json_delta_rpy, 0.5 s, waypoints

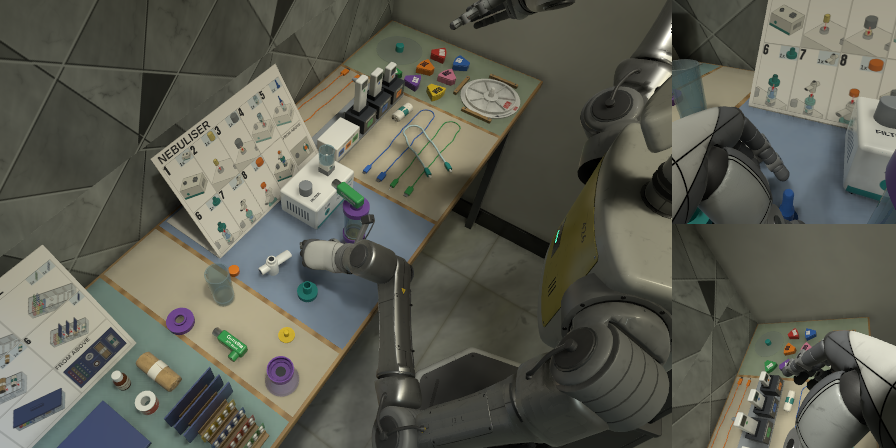R 412 -453 1305, 78 5 -63, -21 -92 -33, 104, tips 9 -10 133, 25 112 135, 7 113 135, -11 113 131. L 588 -71 873, 20 -56 -80, -94 -34 0, 27, tips 13 -19 134, 16 -77 136, 7 -47 80, -11 -44 71. Base. Camera 331 572 1915, 19 -56 -81, -94 -35 2

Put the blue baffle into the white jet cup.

{"right": {"position": {"x": 0.0, "y": 0.0, "z": -0.1}}, "left": {"position": {"x": 0.1, "y": 0.1, "z": 0.1}, "grip": 0.11, "thumb": {"thumb_x": 1.7, "thumb_y": -9.0, "thumb_z": 0.0}, "index": {"index_x": 1.1, "index_y": 13.9, "index_z": -0.4}, "middle": {"middle_x": 0.0, "middle_y": -0.2, "middle_z": 0.0}, "ring": {"ring_x": 0.0, "ring_y": 0.0, "ring_z": -0.7}}, "base": {"forward": -0.1, "left": 0.0, "turn_left": 0.0}}
